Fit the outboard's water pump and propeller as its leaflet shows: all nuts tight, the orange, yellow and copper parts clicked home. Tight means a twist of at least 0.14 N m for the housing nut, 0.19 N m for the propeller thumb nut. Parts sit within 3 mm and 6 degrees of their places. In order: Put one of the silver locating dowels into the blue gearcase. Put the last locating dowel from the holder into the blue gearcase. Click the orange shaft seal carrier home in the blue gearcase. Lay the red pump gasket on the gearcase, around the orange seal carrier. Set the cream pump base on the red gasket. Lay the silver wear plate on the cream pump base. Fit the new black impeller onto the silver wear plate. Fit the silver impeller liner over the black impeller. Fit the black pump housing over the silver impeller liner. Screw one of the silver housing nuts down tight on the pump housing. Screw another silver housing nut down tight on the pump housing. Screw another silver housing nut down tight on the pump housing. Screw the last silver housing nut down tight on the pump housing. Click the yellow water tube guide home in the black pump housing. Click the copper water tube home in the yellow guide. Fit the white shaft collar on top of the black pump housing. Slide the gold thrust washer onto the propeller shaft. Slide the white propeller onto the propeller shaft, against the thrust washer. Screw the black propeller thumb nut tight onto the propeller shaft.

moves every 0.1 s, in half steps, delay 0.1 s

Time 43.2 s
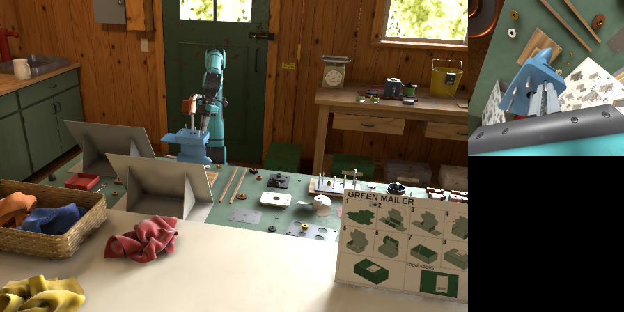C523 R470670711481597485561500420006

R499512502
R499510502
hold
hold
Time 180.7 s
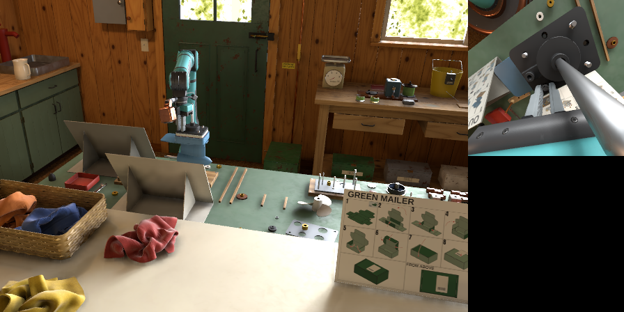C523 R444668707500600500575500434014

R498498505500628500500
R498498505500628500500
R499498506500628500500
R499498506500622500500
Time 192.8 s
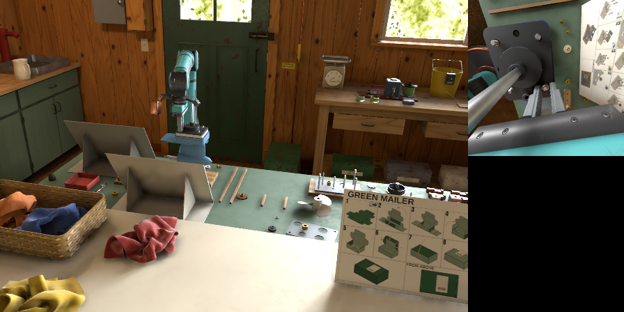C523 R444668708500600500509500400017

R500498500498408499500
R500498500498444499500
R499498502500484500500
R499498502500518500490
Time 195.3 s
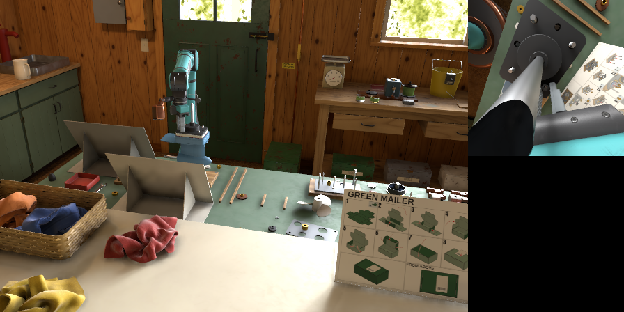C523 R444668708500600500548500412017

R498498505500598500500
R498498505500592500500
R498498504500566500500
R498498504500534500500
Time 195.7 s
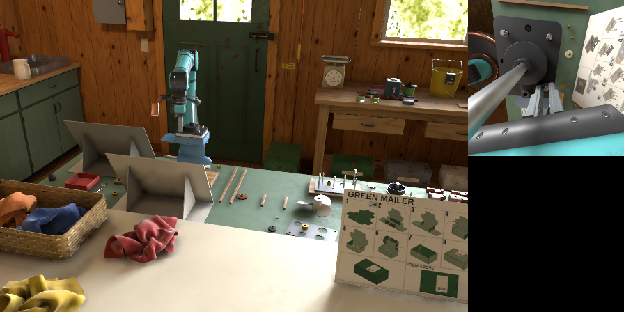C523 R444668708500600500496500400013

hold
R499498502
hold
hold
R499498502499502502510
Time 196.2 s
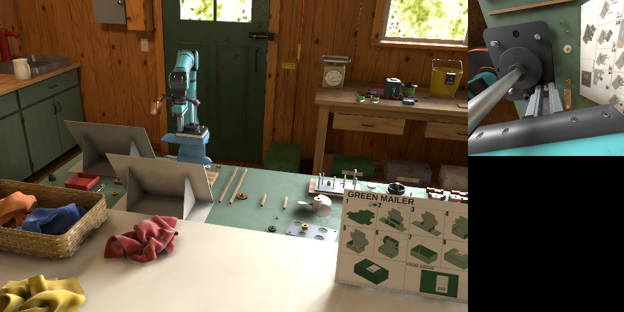C523 R444668708500600500487500401013

R499498502500502500504
hold
hold
R499492502
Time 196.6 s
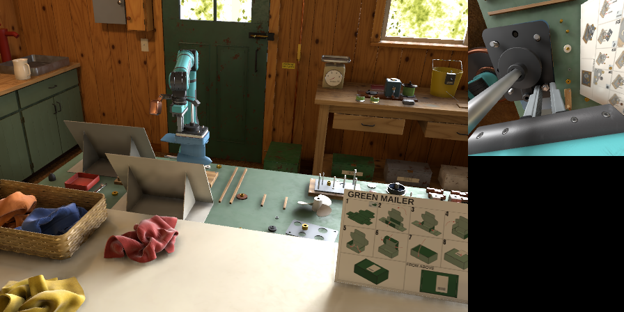C523 R444668708500600500486500401017

R499482502
R499472502
R501462503
R501462503
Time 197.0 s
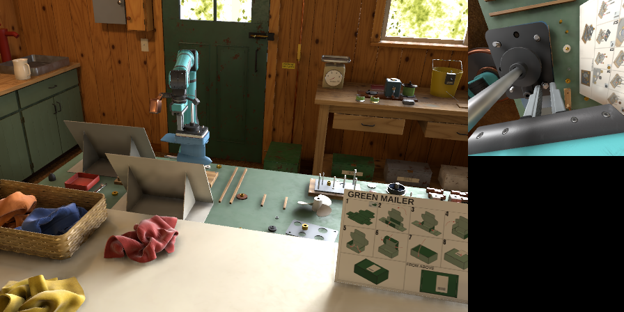C523 R444665708500600500486500401017

R501470503
R499484502
R499492502
hold
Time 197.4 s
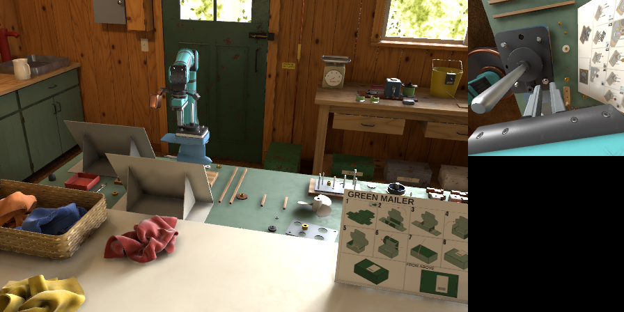C523 R444660708500600500486500401017

hold
B500499500
B500490500
B500475500
R494496504 B500461501
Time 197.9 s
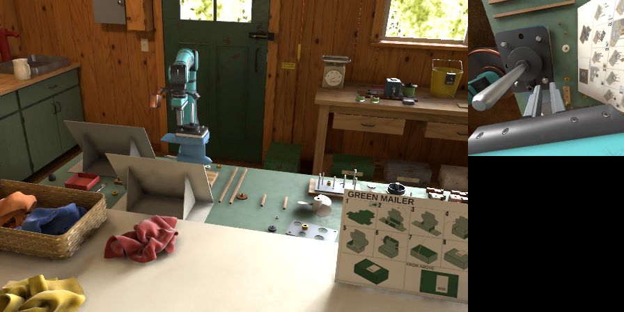C523 R442660709500600500486500401017

B500453501
B500452501
B500460501
B500475500
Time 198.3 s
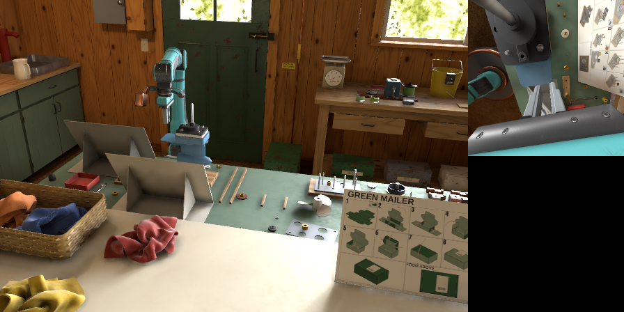C523 R422660713500600500486500401017

hold
R506498501499500502500
R504498502
hold
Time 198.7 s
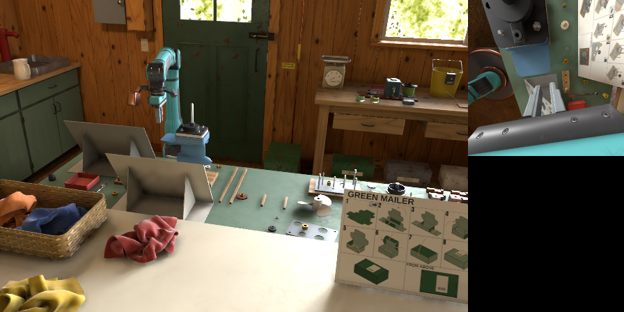C523 R419660714500600500486500401017

hold
hold
hold
R500504496499502502509
R501514487497504503500
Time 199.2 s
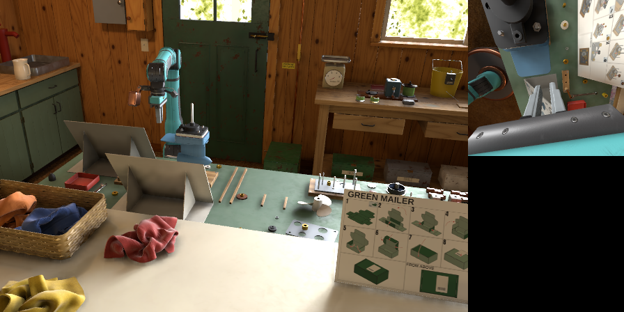C523 R419660714500600500486500401017

R504530471493508506500
R505544459490512507500
R506564443490518507500
R505580434491520505500
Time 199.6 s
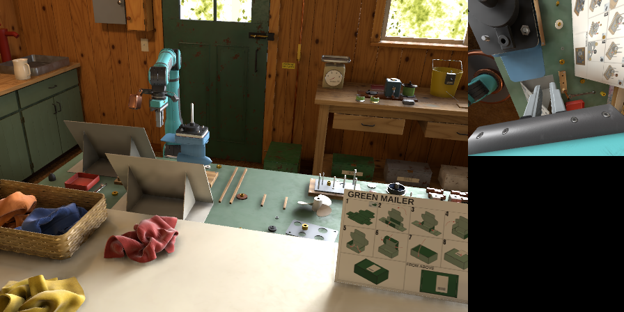C523 R420667708496600496480495402025

R503590431493520501500
R499594434496520494500
R496598441499520488500
R498602446502522486500
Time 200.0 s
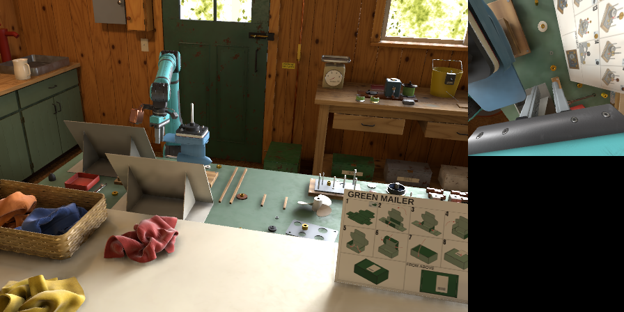C523 R420684695496600493467492406026

R500606456504524486500
R503608464507526490500
R508602473506526496500
R511594481504526500500
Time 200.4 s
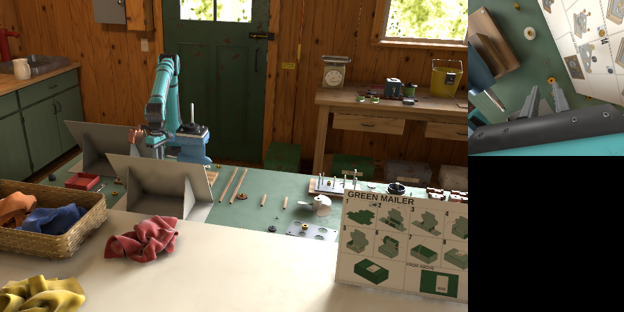C523 R420705686503600497453498412026

R514582489504524502500
R511570494504522502500
R510556498503518503500
R507544499501514503500
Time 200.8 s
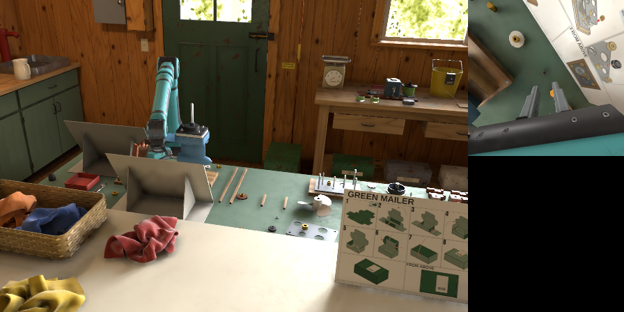C523 R422720684501600499440500420026

R506528501501510503500
R504516502
R502506501
R500500500500502500500
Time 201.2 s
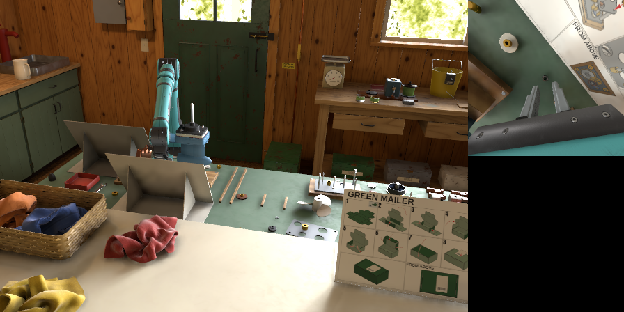C523 R424726683500600500435500424026

hold
R499498502
hold
hold
R499506502
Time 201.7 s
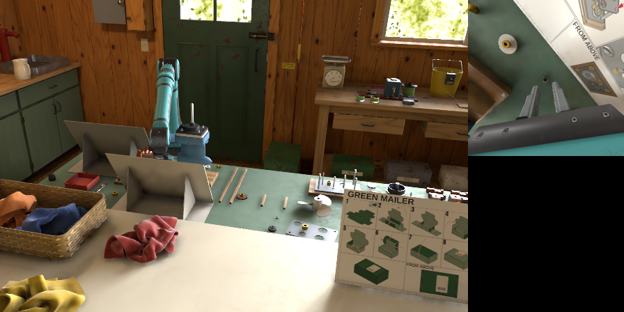C523 R424726683500600500434500425026

R501516503
R502530501
R502538501
R500536500
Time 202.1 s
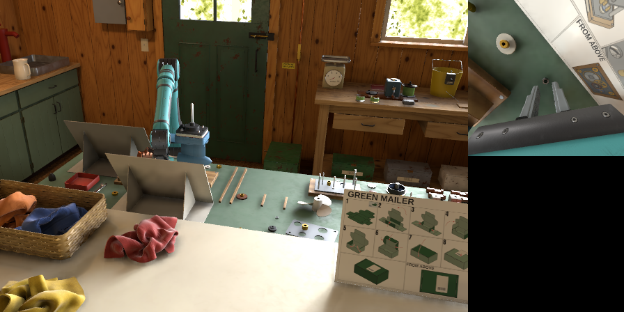C523 R424730683500600500434500425026

R499526502
R499512502
hold
hold
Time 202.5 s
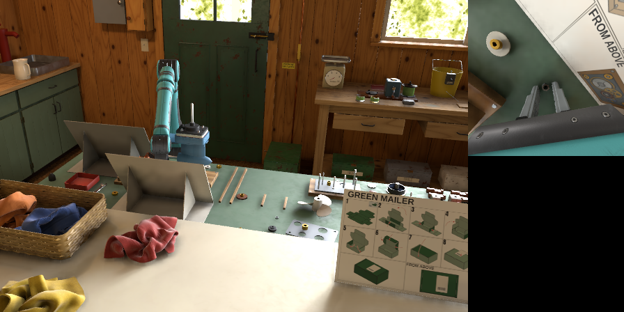C523 R424735683500600500434500425026

R499496502500500500481
hold
hold
hold
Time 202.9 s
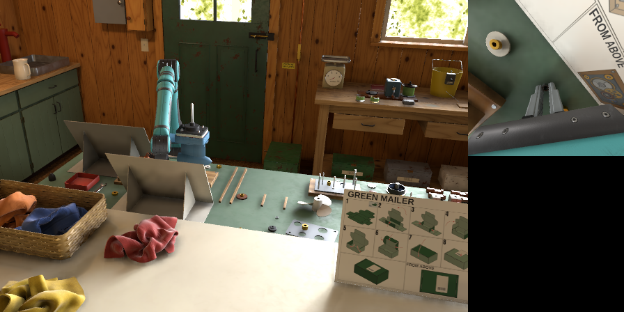C523 R424735683500600500434500425012

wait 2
R499488502
R499476502498498499500
R502462501498490499500
R503450499500480500500
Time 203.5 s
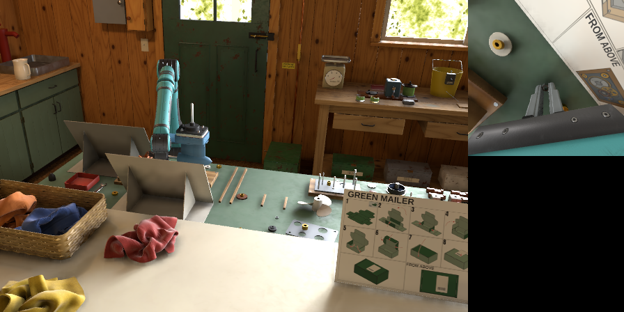C523 R424732683500600500436500423012

R505442498503470499500
R508438497503464499500
R509438495501460498500
R511436496500458500500
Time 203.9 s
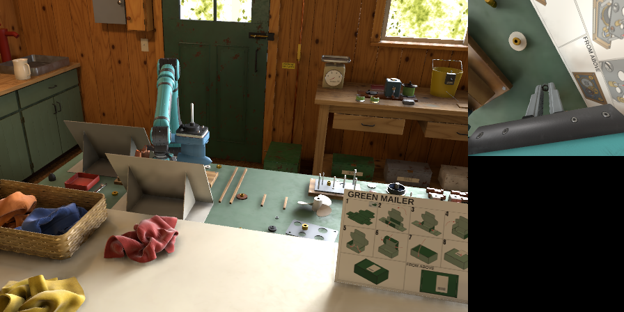C523 R426721682500600501454501411012

R510436498500456500500
R510436498500456500500
R510438498501458498500
R510438498501458498500
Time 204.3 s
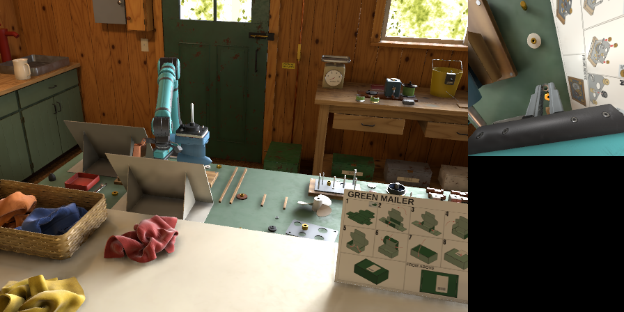C523 R428709681500600501481501402012

R512440499500458500500
R513442501500458500500
R514444502500458500500
R514444502501458498500
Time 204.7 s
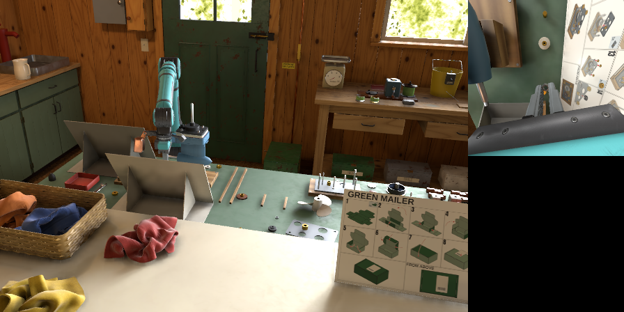C523 R430699681500600502509502400012

R514446504501458498500
R514448504501458498500
R515450505500458500500
R515450507500458500500
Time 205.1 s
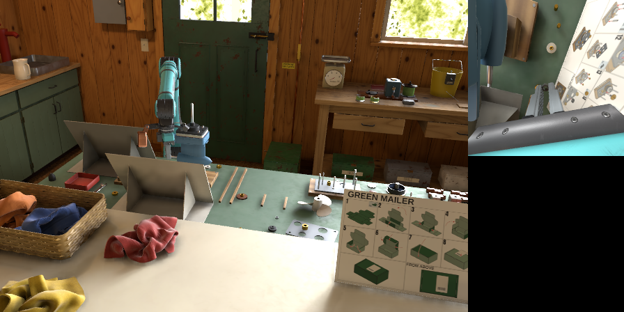C523 R433689681500600502536502407012

R516452507499456497500
R516452509499456497500
R518454508499458497500
R518456508500458500500
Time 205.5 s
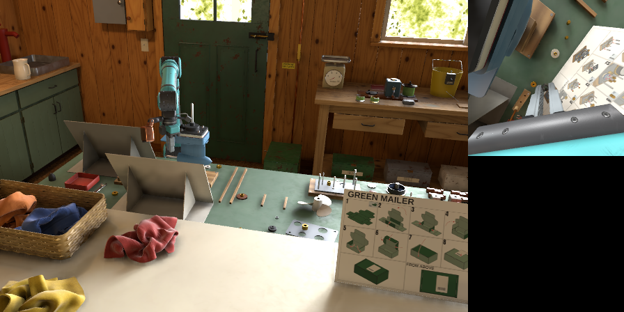C523 R436681682500600502561501421012

R519458511500458500500
R519458511500458500500
R518460513499458497500
R520462513499458497500
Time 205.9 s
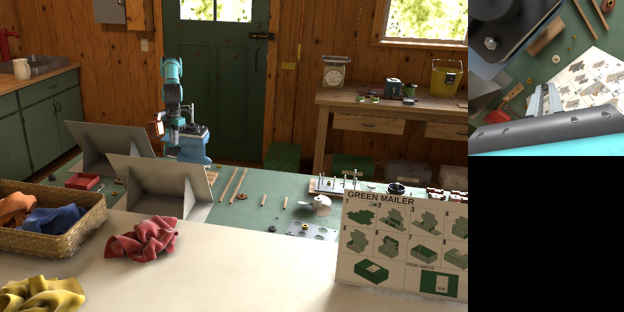C523 R440673684500600502580501441012

R519462515499458497500
R521462516498458499500
R521464516498458499500
R523466517500458500500
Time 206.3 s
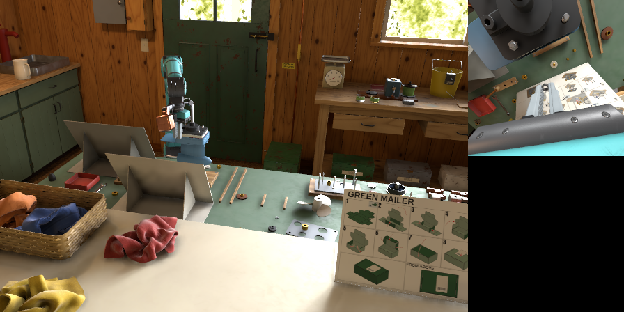C523 R444667686500600501594500465012

R523468517500458500500
R525470518498458499500
R524472520498458499500
R523472521498458499500
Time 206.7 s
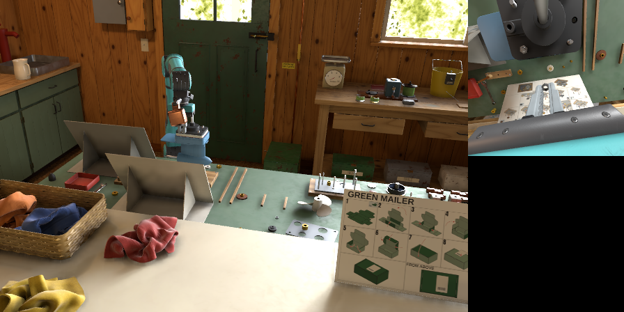C523 R449662689500600500600500492012

R523472521498456499500
R525474522498456499500
R527474523498458499500
R527476523498458499500
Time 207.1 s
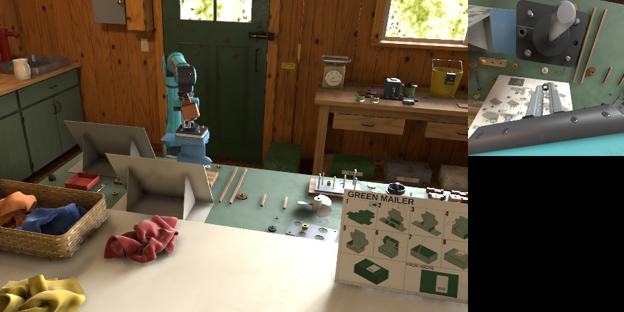C523 R454657693500600499598500521012

R527476523498458499500
R526478525498458499500
R526480525500458500500
R526482525500458500500
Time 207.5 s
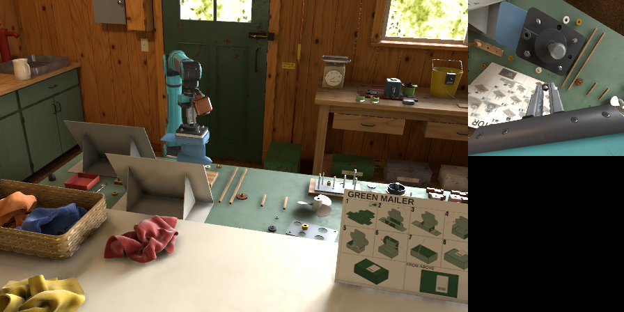C523 R460653697500600498588501547012

R526482525498458499500
R524482524497458501500
R523482526497458501500
R522484523499458502500
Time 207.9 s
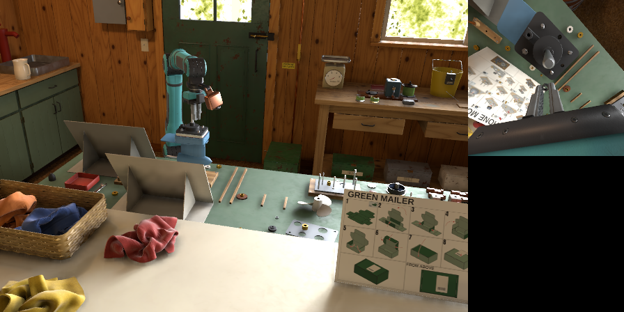C523 R465651701500600497572502570012

R521486522500458500500
R521486522500458500500
R521488522498458499500
R518488523497458501500
